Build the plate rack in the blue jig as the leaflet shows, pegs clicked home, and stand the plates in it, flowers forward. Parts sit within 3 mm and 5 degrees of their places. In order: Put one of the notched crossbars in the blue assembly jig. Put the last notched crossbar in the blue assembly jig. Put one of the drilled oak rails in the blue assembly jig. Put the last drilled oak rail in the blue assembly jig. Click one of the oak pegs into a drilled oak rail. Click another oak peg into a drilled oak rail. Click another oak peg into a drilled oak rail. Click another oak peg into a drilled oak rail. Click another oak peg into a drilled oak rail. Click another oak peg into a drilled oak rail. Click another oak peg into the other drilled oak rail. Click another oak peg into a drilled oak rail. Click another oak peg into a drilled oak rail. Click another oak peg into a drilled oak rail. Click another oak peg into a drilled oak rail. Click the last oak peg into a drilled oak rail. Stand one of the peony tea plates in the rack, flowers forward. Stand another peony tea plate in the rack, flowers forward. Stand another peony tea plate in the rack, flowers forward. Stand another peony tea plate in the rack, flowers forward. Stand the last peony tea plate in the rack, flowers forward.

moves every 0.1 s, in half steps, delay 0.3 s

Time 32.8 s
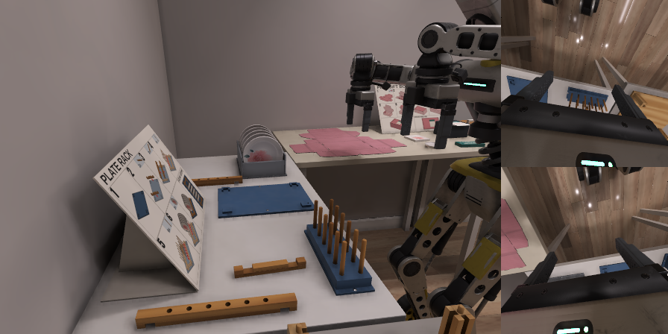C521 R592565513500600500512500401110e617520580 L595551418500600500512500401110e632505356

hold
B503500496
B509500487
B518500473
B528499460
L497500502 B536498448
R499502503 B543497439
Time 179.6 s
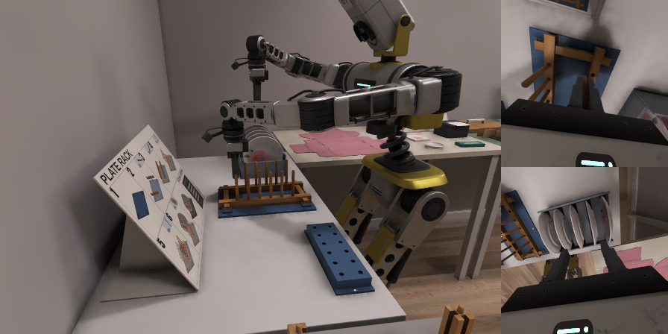C521 R504546555500600500491500600058e550514605 L483595476500600500490500600008e536534428

L499500517
L497500531
L497506528
L497512514
L499518506
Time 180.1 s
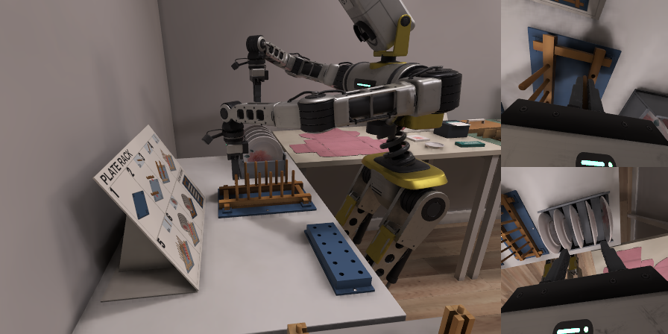C521 R504546555500600500491500600058e550514605 L482596477500600500490500600008e536535429

L500520500
L500524500
L500526500
L500528500
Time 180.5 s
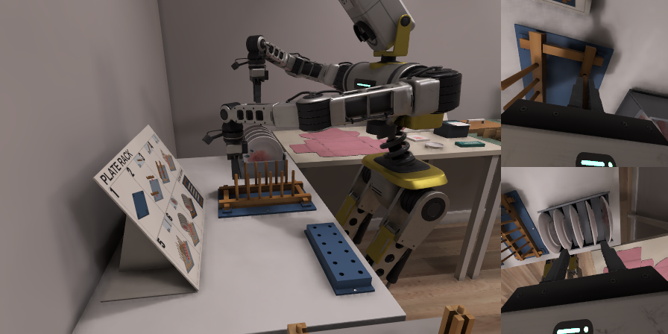C521 R504546555500600500491500600058e550514605 L482598481500600500490500600008e536536434

L500528500
L500528500
hold
hold
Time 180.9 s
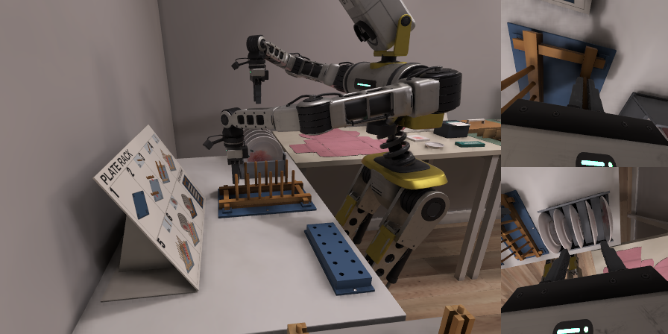C521 R504546555500600500491500600058e550514605 L482602481500600500490500600008e536538435

L500510500
L500502500500500500513
hold
L500500500
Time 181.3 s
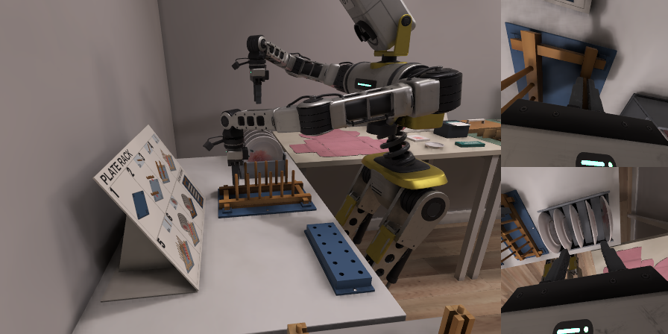C521 R504546555500600500491500600058e550514605 L482603481500600500490500600008e536538435

hold
L500494500
L500472500
L500444500
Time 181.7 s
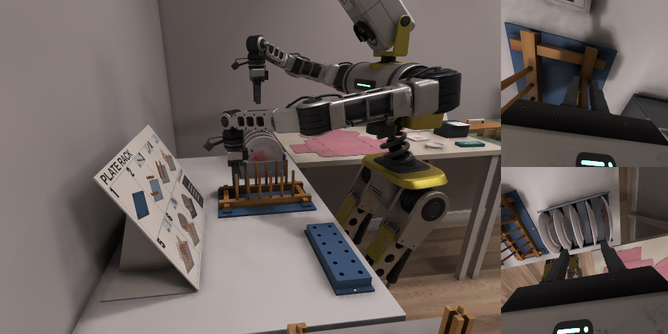C521 R504546555500600500491500600058e550514605 L482603481500600500490500600021e536538435

L500416500
R501502497500500500496 L502400496499500498503
R503512479507500500500 L513400477
R504526456516500502491 L528414452500500500504
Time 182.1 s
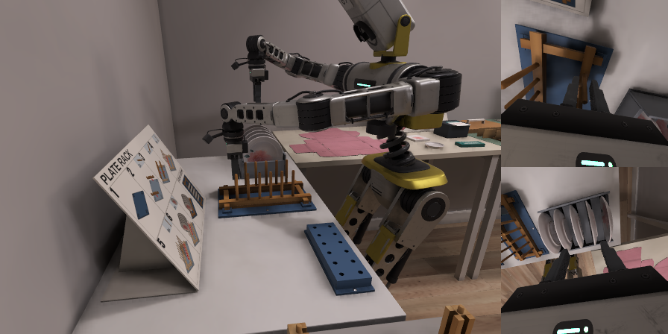C521 R504546555500600500491500600058e550514605 L482595481500600500490500600021e536535433

R506538433524500503500 L540438427
R508546418528500503491e429480434 L549458414502500499505
R509550412531498503500e426462415 L554468408
R509550412531498503491e430450400 L555470406499500498504
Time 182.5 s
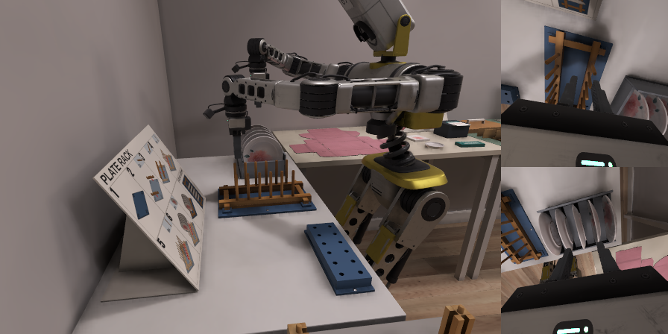C521 R504549550500600505491495599045e546513603 L485576476500600500490500600028e535525425

R508546415531500503500e436448384 L555470406
R507544421528500503497e445460378 L556468407499500498504
R505534436521500503500e461482399 L556470407
R504524456514500503500e477490426 L556470407502500499505
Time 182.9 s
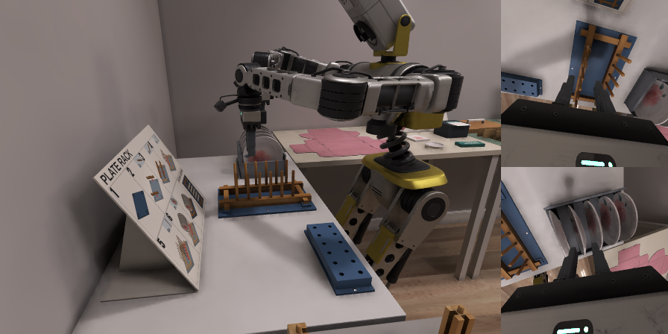C521 R506560530497595530490469595027e531506585 L497567455499600500490500600037e542522402

R503512479508500502500e490492461 L554470408
L553468407499500498504
L553470407
L554470408499500498504
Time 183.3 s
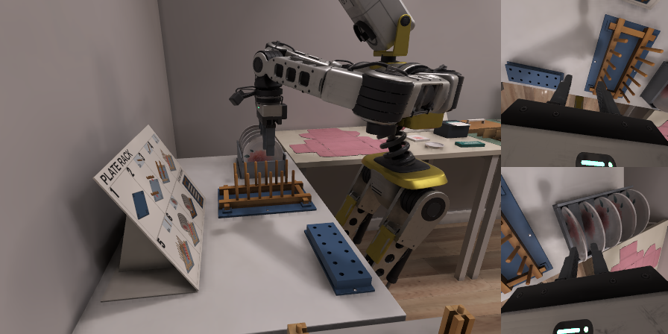C521 R507567518496589545491455589024e522501564 L509560435499600501490499600046e554520384

L554468408
L554468408499500498504
L552468409
L549472414
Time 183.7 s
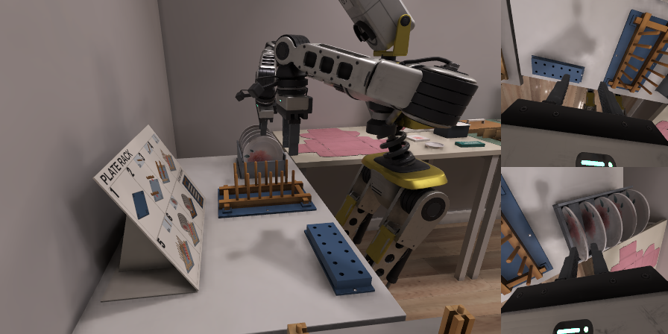C521 R507567518495589545491455589024e522500562 L520554415500600500490500600054e570519371

L539478433500500500500
L528484455
L513492477
L503498493500500500503
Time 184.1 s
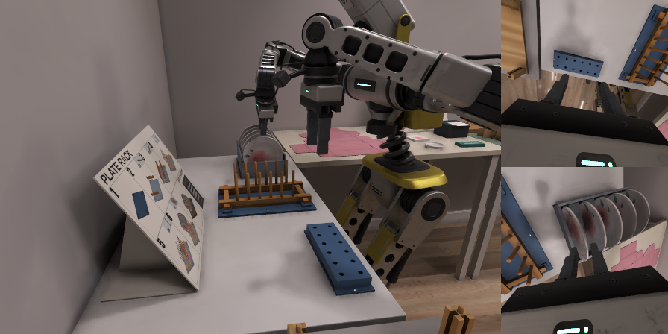C521 R507567518495589545491455589024e522500562 L530548399500600500490500600058e587519363

hold
hold
hold
hold
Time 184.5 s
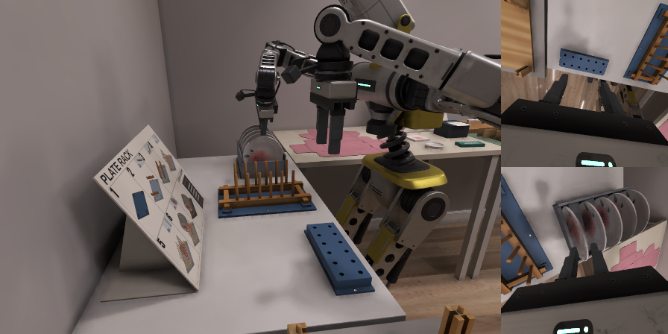C521 R507567518495589545491455589024e522500562 L534546392499600500490500600061e593519361

R501520512497500499500
R502540525
R502546528
R499540520500500500476
R499524510
